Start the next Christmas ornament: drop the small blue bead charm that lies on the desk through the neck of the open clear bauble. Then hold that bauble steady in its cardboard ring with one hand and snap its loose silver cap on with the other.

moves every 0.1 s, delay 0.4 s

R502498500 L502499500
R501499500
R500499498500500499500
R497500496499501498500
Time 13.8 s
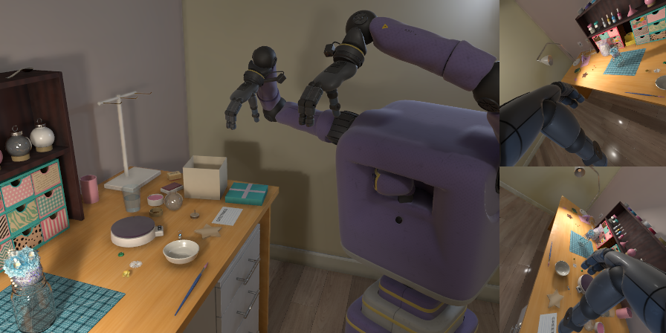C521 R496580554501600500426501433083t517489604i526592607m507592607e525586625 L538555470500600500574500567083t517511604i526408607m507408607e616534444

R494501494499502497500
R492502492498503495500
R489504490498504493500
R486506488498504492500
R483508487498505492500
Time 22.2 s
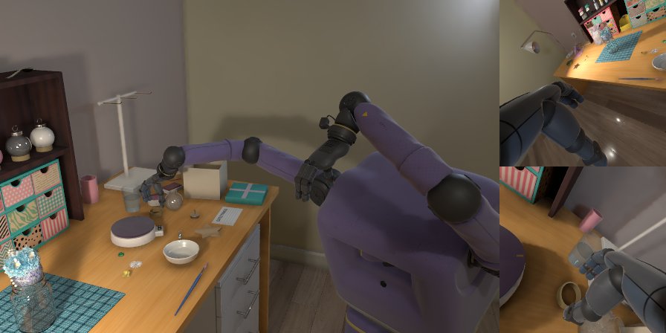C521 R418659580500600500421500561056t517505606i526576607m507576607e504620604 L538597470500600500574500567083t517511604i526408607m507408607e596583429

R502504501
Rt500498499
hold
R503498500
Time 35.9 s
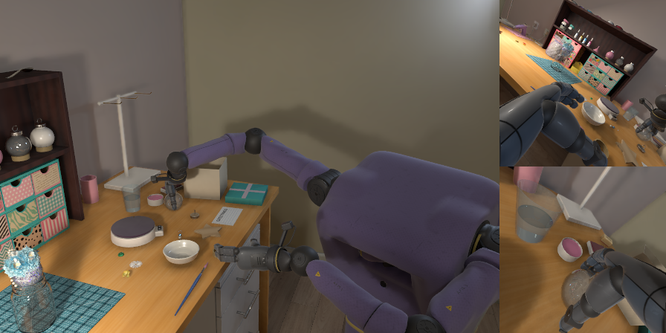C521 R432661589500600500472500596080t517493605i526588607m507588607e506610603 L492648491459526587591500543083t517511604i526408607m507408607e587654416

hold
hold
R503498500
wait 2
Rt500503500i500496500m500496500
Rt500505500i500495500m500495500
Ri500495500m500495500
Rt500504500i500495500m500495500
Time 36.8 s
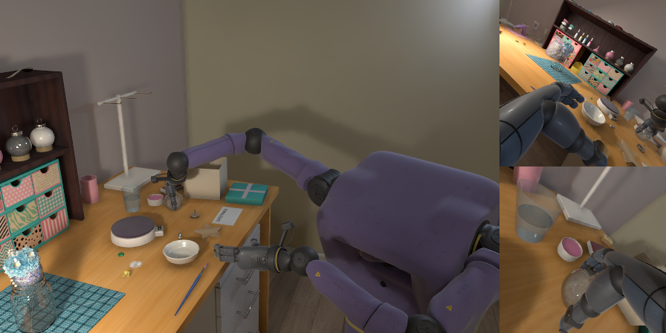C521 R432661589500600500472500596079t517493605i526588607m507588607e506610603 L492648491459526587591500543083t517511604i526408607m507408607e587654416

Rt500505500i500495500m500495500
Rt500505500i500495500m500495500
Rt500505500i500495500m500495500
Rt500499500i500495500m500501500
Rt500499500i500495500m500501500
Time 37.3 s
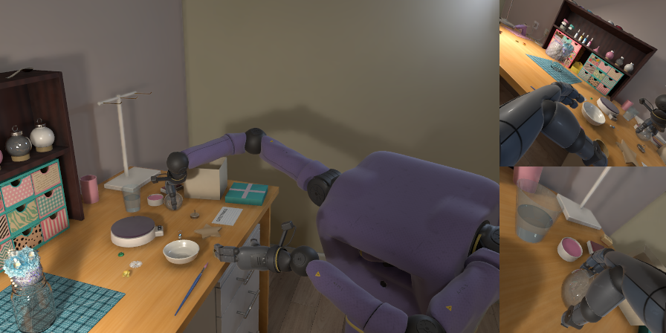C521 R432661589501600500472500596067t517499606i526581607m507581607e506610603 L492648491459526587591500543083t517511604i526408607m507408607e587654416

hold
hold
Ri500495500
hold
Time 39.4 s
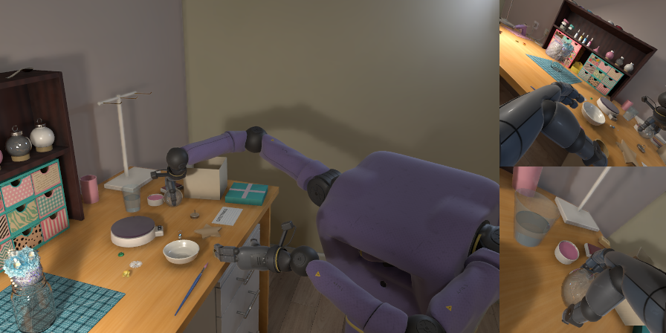C521 R432654589500600500472500596061t517501606i526577607m507577607e508605602 L492648491459526587591500543083t517511604i526408607m507408607e587654416

R526497462500483500500
R527499461500482500500
R527500461500482500500
R526500462499483500500
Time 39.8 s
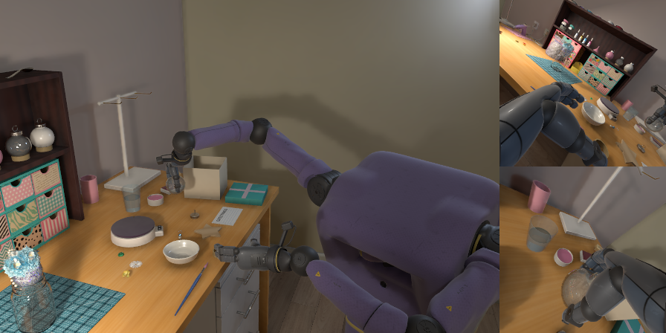C521 R439642579500600500457500590061t517501606i526577607m507577607e512600604 L492648491459526587591500543083t517511604i526408607m507408607e587654416

R527500462499483500500
R527500462500483500500
R526499462500482500500
R526499462499482500500
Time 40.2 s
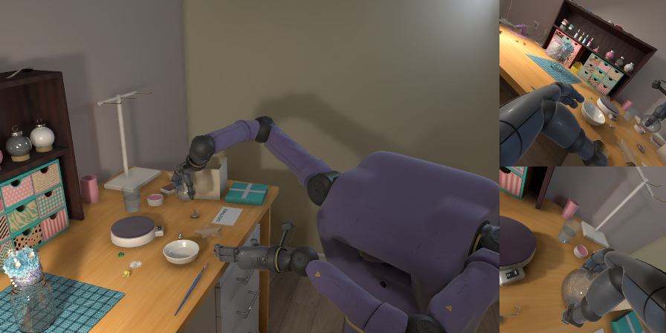C521 R450642562500600501434499575061t517501606i526577607m507577607e514599605 L492648491459526587591500542083t517511604i526408607m507408607e587654416

R527500463499483500500
R526500463499483500500
R526499462500483500500
R526500462500483500500
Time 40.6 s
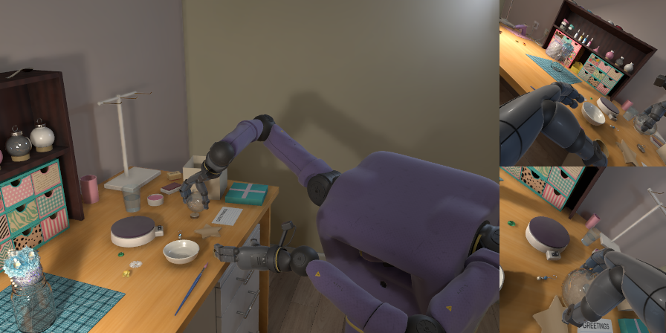C521 R461643545500600501417500555061t517501606i526577607m507577607e513596602 L492648491459526587591500543083t517511604i526408607m507408607e587654416

R524504466499484500500
R520510471499486500500
R513516481499491500500
R507519491500496500500
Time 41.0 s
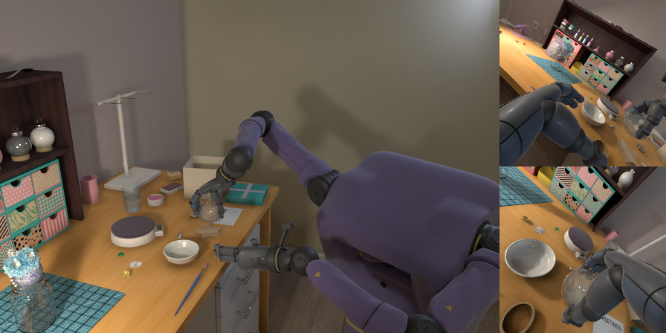C521 R473644528500600501405500531061t517501606i526577607m507577607e512589594 L492648491459526587591500543083t517511604i526408607m507408607e587654416

R503516497
R502511499
R501505501
R501500501499500500500
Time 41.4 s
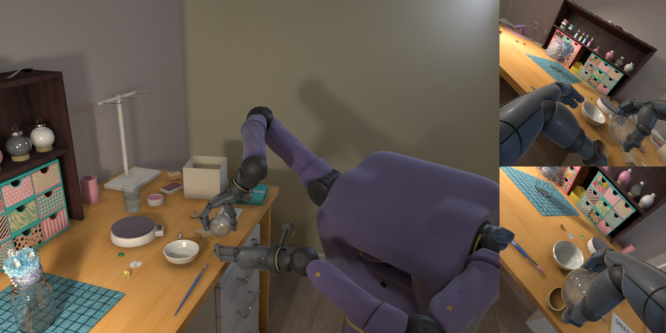C521 R480651517500600500401500514061t517501606i526577607m507577607e509587588 L492648491459526587591500543083t517511604i526408607m507408607e587654416

hold
hold
hold
hold
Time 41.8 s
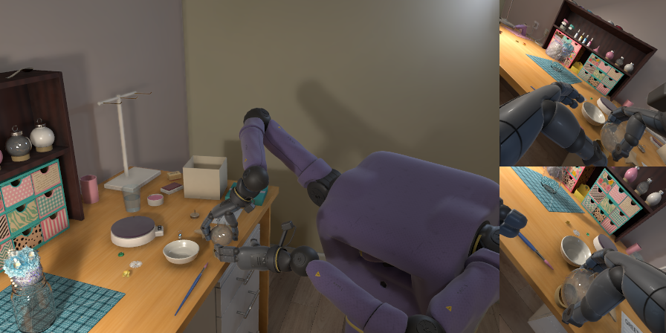C521 R480655516500600500401500514061t517501606i526577607m507577607e508588587 L492648491459526587591500543083t517511604i526408607m507408607e587654416

hold
R500498500
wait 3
R501502500
R500506500
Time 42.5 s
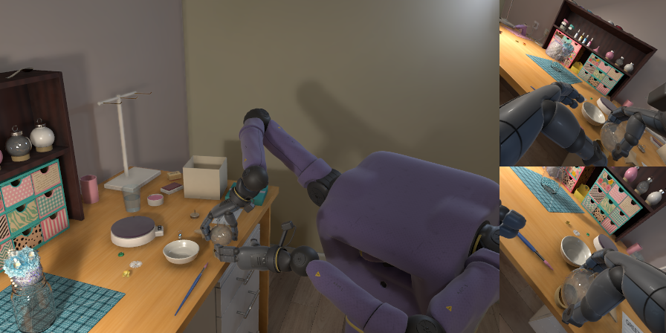C521 R480655516500600500401501513061t517501606i526577607m507577607e508588588 L492648491459526587591500543083t517511604i526408607m507408607e587654416

R499508500
R500509499
R500507499
R501505500
hold
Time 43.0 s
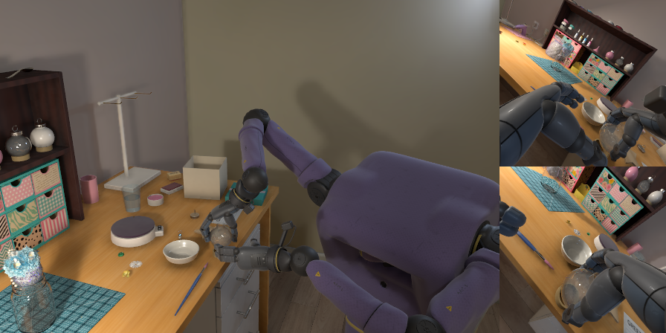C521 R480657516500600500401501514061t517501606i526577607m507577607e507589587 L492648491459526587591500543083t517511604i526408607m507408607e587654416

hold
hold
hold
hold
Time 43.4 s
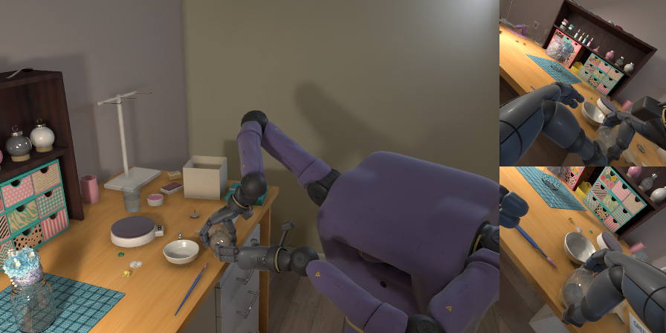C521 R479661516501600500401501513061t517501606i526577607m507577607e506590586 L492648491459526587591500543083t517511604i526408607m507408607e587654416

Rt499502500i500499500m500499500
Rt500501500i500501500m500501500
Rt500498500i500502500m500502500
Rt500496500i500504500m500504500
Rt500493500i500508500m500509500
hold
Ri500505500m500505500
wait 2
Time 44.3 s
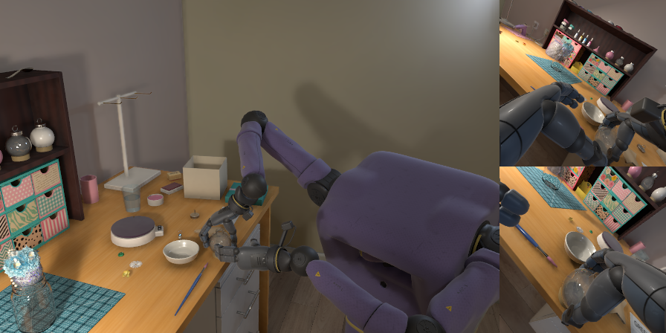C521 R479661516501600500401501513067t517498606i526580607m507580607e506590586 L492648491459526587591500543083t517511604i526408607m507408607e587654416

hold
R501496500
R501490500
R501480501
R502469501
R499462502
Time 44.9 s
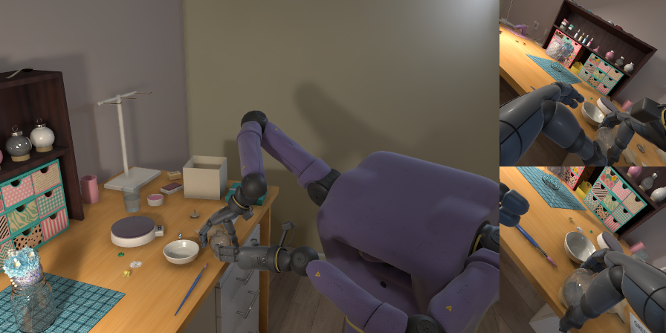C521 R479661516501600500401501513078t517493606i526587607m507587607e506590586 L492648491459526587591500543083t517511604i526408607m507408607e587654416

R495459506500498500500
R485468515500496500500
R473485525500494501500
R465499532501492501500
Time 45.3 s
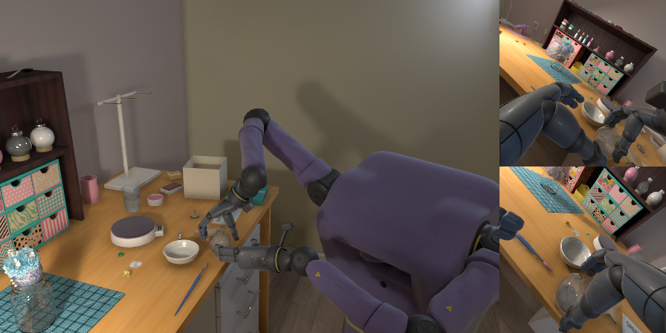C521 R479651516500600499401500513078t517493606i526587607m507587607e510587589 L492648491459526587591500542083t517511604i526408607m507408607e587654416

R463505534501491500500
R464508534500492500500
R465511533500492501500
R471516527501493501500e496541511
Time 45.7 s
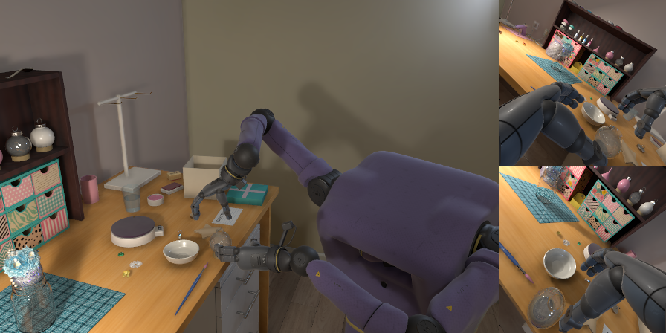C521 R470641524500600499400500507078t517493605i526587607m507587607e511597601 L492648491459526587591500543083t517511604i526408607m507408607e587654416

R481523517501495501500e501521507
R491524510501497501500e504504505
R498520505e503500503
R502513502e500501500
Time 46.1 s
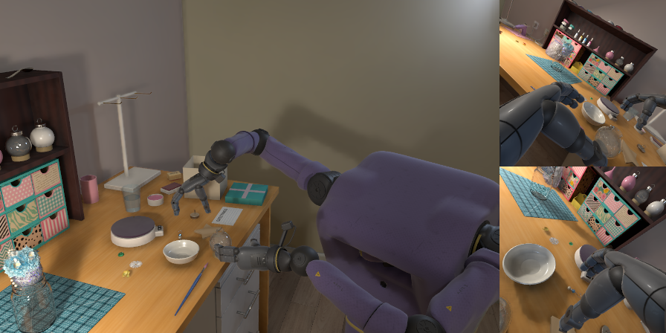C521 R453645539501600499400501494078t517493605i526587607m507587607e509619609 L492648491459526587591500543083t517511604i526408607m507408607e587654416

Re498503499
hold
R502498501
hold
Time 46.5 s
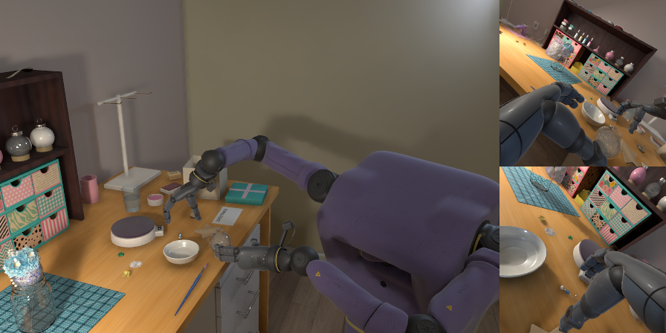C521 R449655543500600500400500491078t517493605i526587607m507587607e511618611 L492648491459526587590500543083t517511604i526408607m507408607e587654416

hold
hold
R501499501t500509500i500491500m500491500
R500499500t500512500i500489500m500489500
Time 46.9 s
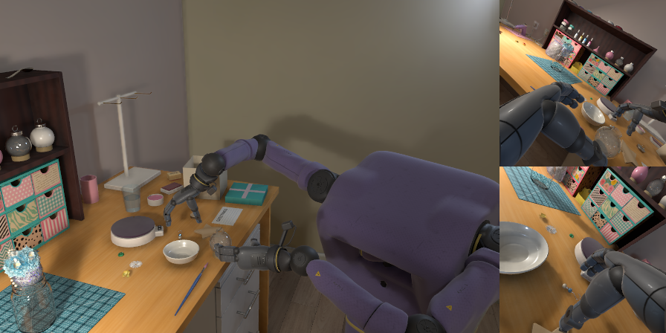C521 R449656543500600500400500491078t517493605i526587607m507587607e511618611 L492648491459526587591500543083t517511604i526408607m507408607e587654416

R499500500t500511500i500489500m500489500
R499500500t500510500i500489500m500489500
R500500500t500512500i500488500m500488500
R500500500t500511500i500488500m500488500
R499500499t500510500i500489500m500489500
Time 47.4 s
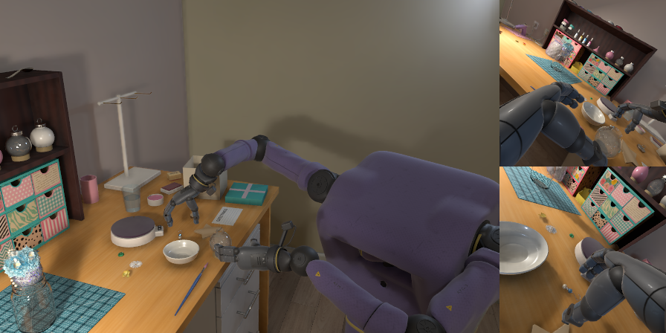C521 R448656542500600500400500491057t517504606i526577607m507577607e511619611 L492648491459526587591500543083t517511604i526408607m507408607e587654416

R498501499t500508500i500494500m500494500
R498501499t500500499i500498499m500498499
R498500500t500504499i500494499m500496499
R498501500t500501499i500498499m500498499
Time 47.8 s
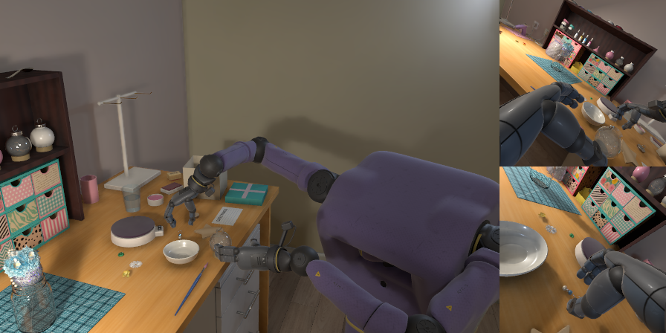C521 R447657542500600500400500491031t517516606i526563607m507563607e509621610 L492648491459526587591500543083t517511604i526408607m507408607e587654416

R498503499t500507499i500495499m500497500
R499505500t500502500i500501500m500501500
R500507501t500502500i500498500m500499500
R502508501t499499501i500502501m500502501
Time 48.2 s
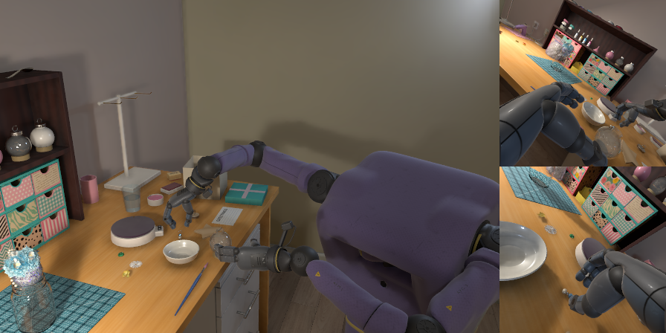C521 R445658541500600500400500491022t517520605i526558606m507558606e508624609 L492648491459526587591500543083t517511604i526408607m507408607e587654416

R502509501
R502508500
R502508501
R502506501
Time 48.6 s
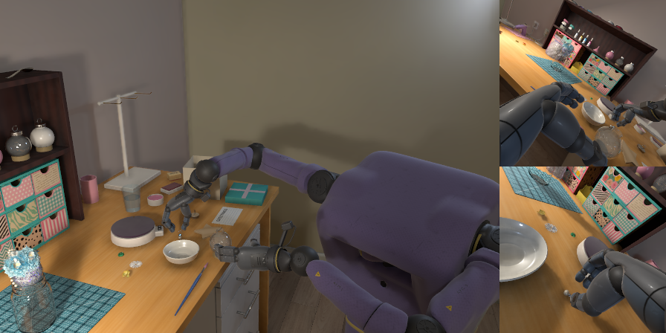C521 R445662541500600500400500491019t517523605i526557606m507557606e507625609 L492648491459526587591500543083t517511604i526408607m507408607e587654416

R502504501
R502504500
R501502500
R502501501
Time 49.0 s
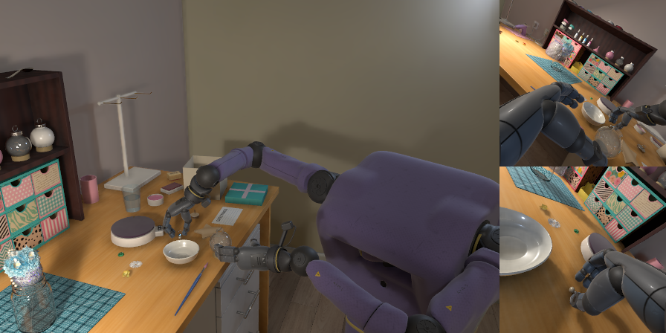C521 R445666541500600500400500491021t516522606i526559607m507559607e508624609 L492648491459526587591500543083t517511604i526408607m507408607e587654416

Rt501500500
hold
hold
hold
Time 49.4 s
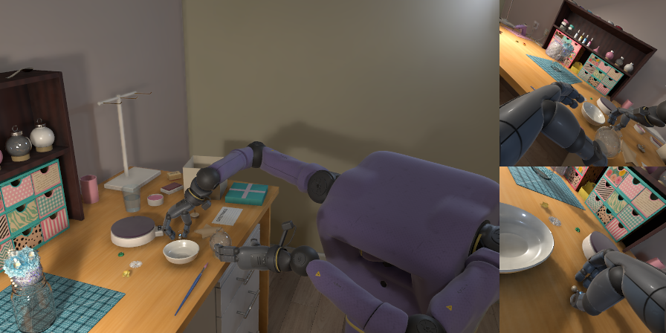C521 R445667541500600500400500491021t516522606i526559607m507559607e508624609 L492648491459526587591500543083t517511604i526408607m507408607e587654416

R501500501t500506500i500494500m500494500
R501499501
Ri500494500m500494500
R502499500t500506500i500494500m500494500
Rt500506500i500494500m500494500
R502499501t500506500i500494500m500494500
Rt500507500i500495500m500495500
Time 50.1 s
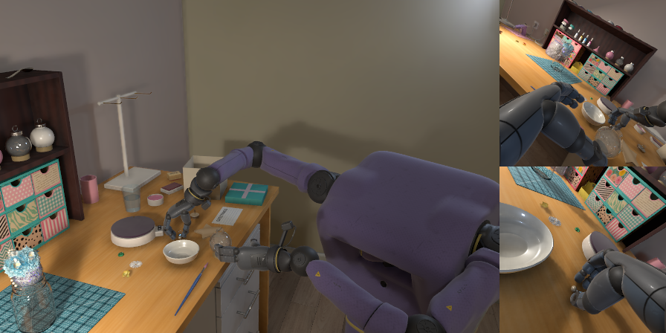C521 R444667541500600500400500491013t517525606i526554607m507554607e508624609 L492648491459526587591500543083t517511604i526408607m507408607e587654416

Rt500503499i500499499m500500499
hold
Rm500500499
hold
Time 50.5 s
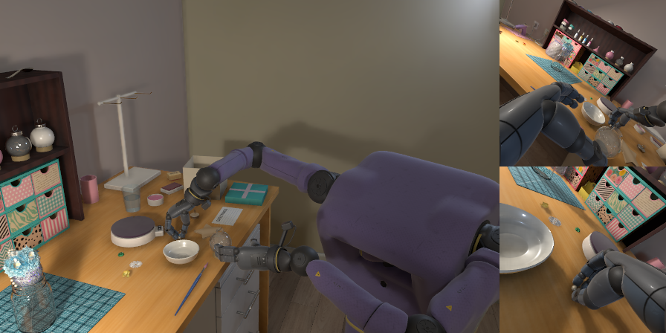C521 R445667541500600500400500491003t516529607i526548607m507548607e508624609 L492648491459526587591500543083t517511604i526408607m507408607e587654416

R503499500500498500500
R505499499500495500500
R510499496500492500500
R516499493500488501500
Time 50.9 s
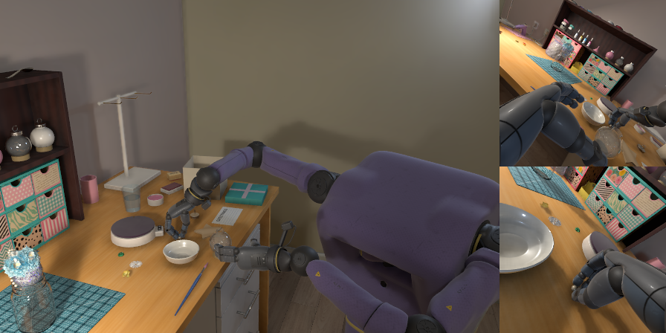C521 R445667541500600500400500491004t516529606i526548607m507548607e508624609 L492648491459526587591500543083t517511604i526408607m507408607e587654416

R522499489500484501500
R525499487500482500500
R523499488500482500500
R520499490499482500500
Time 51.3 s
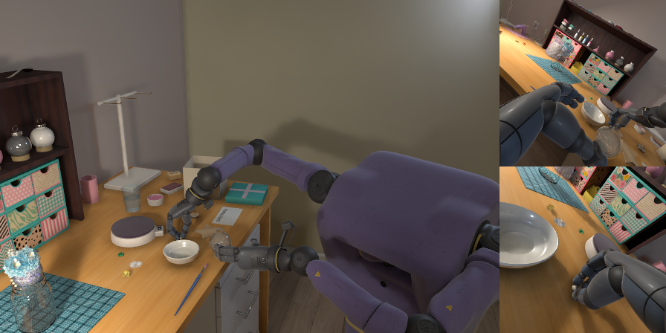C521 R447667540500600500402500481003t516530606i526548607m507548607e510619610 L492648491459526587591500543083t517511604i526408607m507408607e587654416

R517498493499481500500
R514498496500481500500
R511498498500482501500
R508499499500482501500
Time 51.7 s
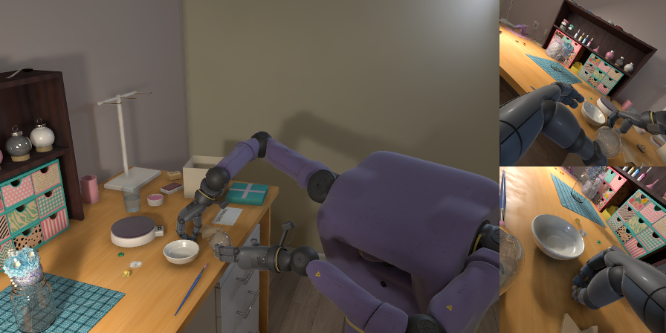C521 R457667534500600500410500456003t516530606i526549607m507549607e514614612 L492648491459526587591500543083t517511604i526408607m507408607e587654416

R508499500500482500500
R508498500500481500500
R507498501500481500500
R506499501500481500500
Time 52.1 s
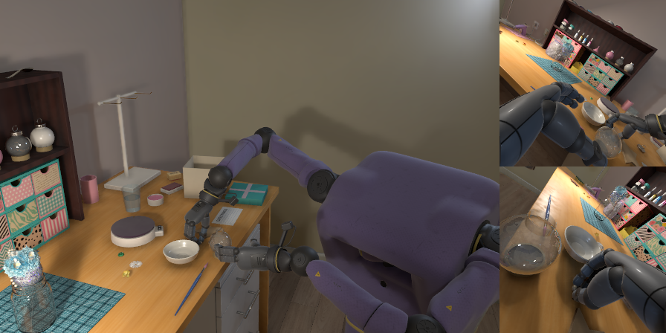C521 R462667532500600500426500432003t516530606i526549607m507549607e516611613 L492648491459526587591500543083t517511604i526408607m507408607e587654416

R505499502500482501500
R505498503500482501500
R505499503500481500500
R504499503500481500500
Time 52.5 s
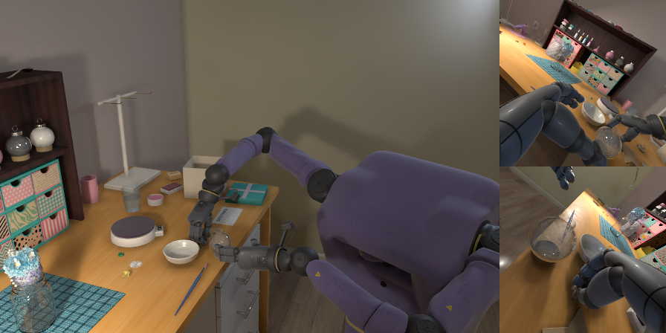C521 R465667533500600500448500414003t516530606i526549607m507549607e517613614 L492648491459526587591500543083t517511604i526408607m507408607e587654416

R504499503501481501500
R505499503501481501500
R505499502500482500500
R504499502500482500500
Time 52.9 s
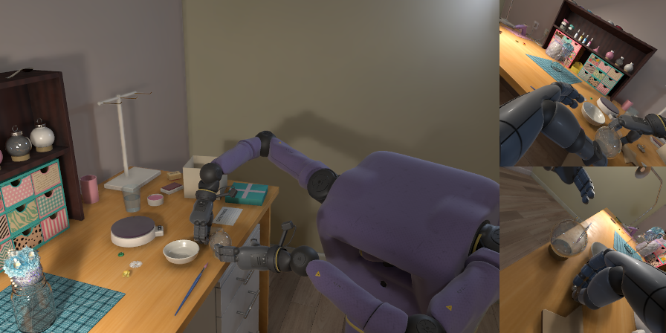C521 R466667534501600499474500403003t516530606i526549607m507549607e515618614 L492648491459526587591500543083t517511604i526408607m507408607e587654416

R504499503500481501500
R505499503500481501500
R506499503500482500500
R505499503500482500500
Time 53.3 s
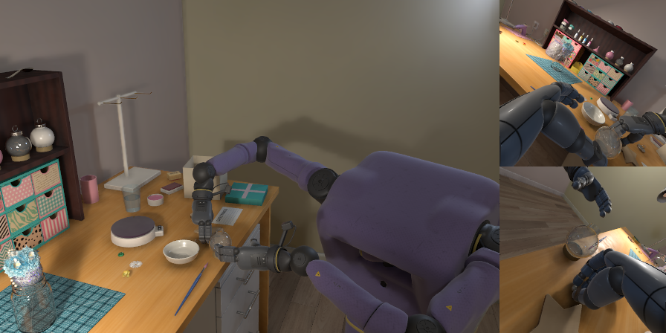C521 R468667535500600500502500400003t516530606i526549607m507549607e512622613 L492648491459526587591500543083t517511604i526408607m507408607e587654416

R505499503500482500500
R505499502500482500500
R506499502500482501500
R508499501500482501500
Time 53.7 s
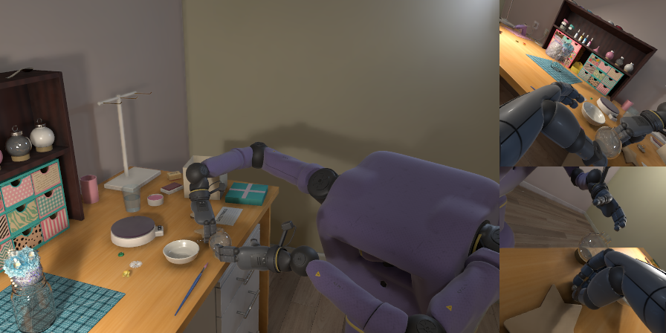C521 R470667536500600500531500405003t516530606i526549607m507549607e508627610 L492648491459526587591500543083t517511604i526408607m507408607e587654416

R509499501501481500500
R509499500501481500500
R511498499500482500500
R514498498500482500500
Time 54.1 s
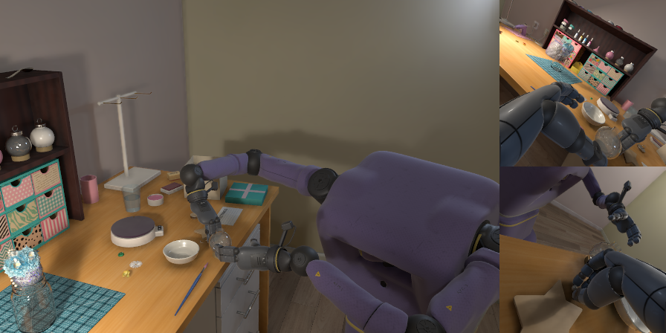C521 R471667537500600500556500417003t516530606i526549607m507549607e504633606 L492648491459526587591500543083t517511604i526408607m507408607e587654416

R519499496500482500500
R524499494500482501500
R528498494500484501500
R528498495500487500500
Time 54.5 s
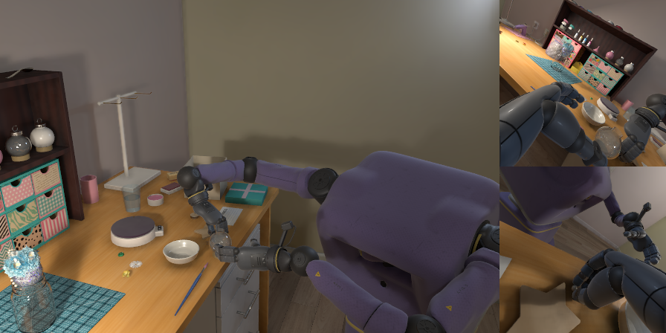C521 R475667537500600500577500436003t516530606i526548607m507549607e501638602 L492648491459526587591500543083t517511604i526408607m507408607e587654416

R523499497500490499500
R516499499500494499500
R509499500500498500500
hold
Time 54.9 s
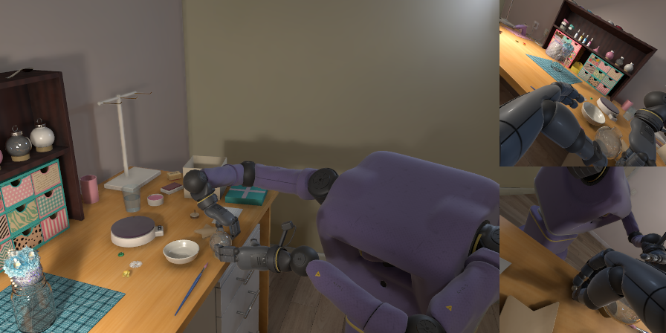C521 R486667534499600500591501458003t516530606i526548607m507549607e500640600 L492648491459526587591500543083t517511604i526408607m507408607e587654416

hold
hold
hold
hold
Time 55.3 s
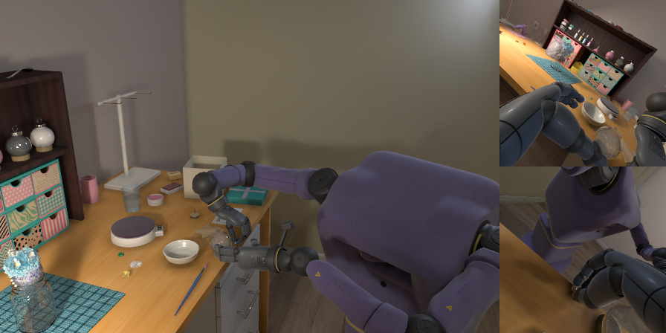C521 R491667534500600500594500465003t516530606i526548607m507548607e500639601 L492648491459526587591500543083t517511604i526408607m507408607e587654416

R502500500
R504501499500500501500
R506501499500500502500
R505501499502500505500t501503499
R504502499503500508500
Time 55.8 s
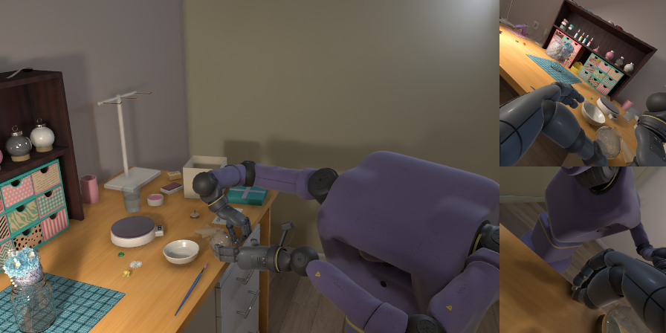C521 R491667534500600500594500465004t516530606i526548607m507548607e500639601 L492648491459526587591500543083t517511604i526408607m507408607e587654416

R504502499504500511500
R504502499505500513500
R503501499505500512500
R502499500503500509500
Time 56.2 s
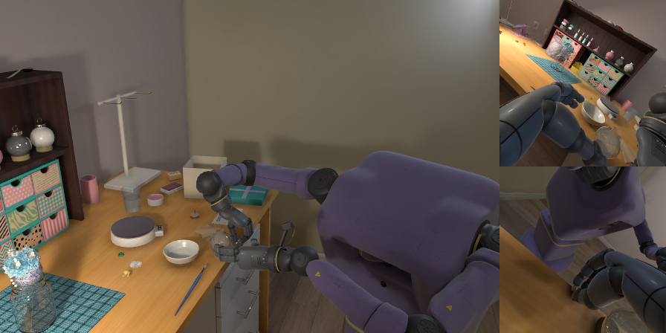C521 R492668533492600503593508465004t516529606i526548607m507548607e500639601 L492648491459526587591500543083t517511604i526408607m507408607e587654416

R501493501500501505500
R499485501498503502500
R497479502493505501500
R494476504489508501500
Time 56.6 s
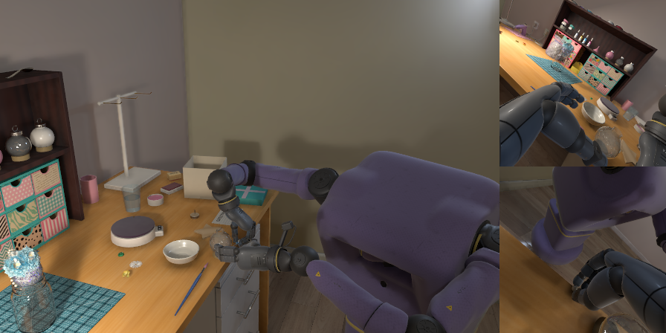C521 R493668533476597509591526466004t516529606i526548607m507548607e500639600 L492648491459526587591500543083t517511604i526408607m507408607e587654416

R493474506487511500500
R492474505486512500500
R492474505485511500500e522478519
R492474505485511501500e521483516
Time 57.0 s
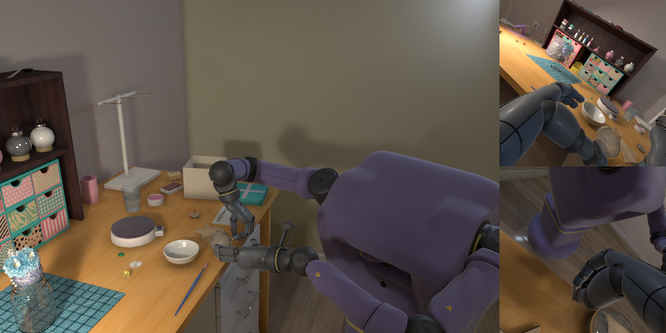C521 R491660534474597502587524457004t516529606i526548607m507548607e503633605 L492648491459526587591500542083t517511604i526408607m507408607e587654416

R493474505485511502500
R494475503485509502500
R494478500484507504500
R495482497484505507500
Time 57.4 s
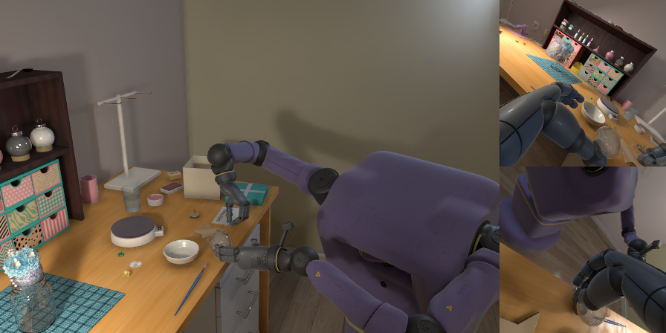C521 R487649536473595485578513438004t516529606i526548607m507548607e514622614 L492648491459526587591500543083t517511604i526408607m507408607e587654416

R498487493485502510500
R500491491486500511500
R500494490486498512500
R500495489487497513500
